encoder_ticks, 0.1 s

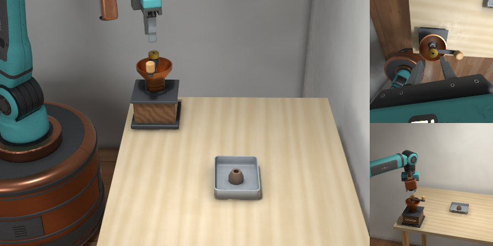R joints 0 3 87 0 89 130, 692 1 263, 0 0 -100, 77 -64 0, 43. Camera 1664 -1142 939, -51 67 -54, 81 59 -2
2047,2085,3042,2047,3063,3522,43

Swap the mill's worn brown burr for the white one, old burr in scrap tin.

2047,2069,3019,2048,3103,3522,43
